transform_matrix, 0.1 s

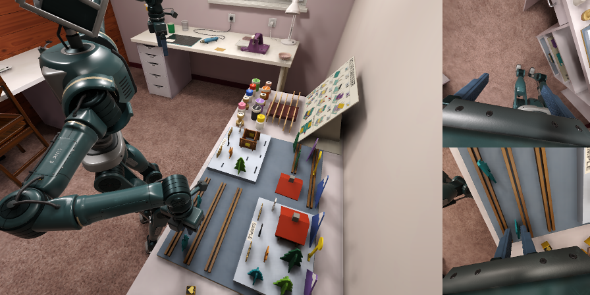R 183 -543 960, 1 1 -100, 65 -76 0, 19. L 338 244 1201, 0 0 -100, 0 -100 0, 110. Base. Camera 161 -849 1601, 29 64 -71, 91 -41 0
right matrix: 0.757 0.653 0.008 0.183 0.653 -0.757 0.007 -0.543 0.011 0.000 -1.000 0.960; gripper: 0.019
left matrix: 1.000 0.001 0.001 0.338 0.001 -1.000 0.000 0.244 0.001 0.000 -1.000 1.201; gripper: 0.110
base: 0.000 0.000 0.000

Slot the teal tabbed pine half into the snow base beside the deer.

right matrix: 0.697 0.717 0.000 0.168 0.717 -0.697 0.003 -0.553 0.002 -0.002 -1.000 0.952
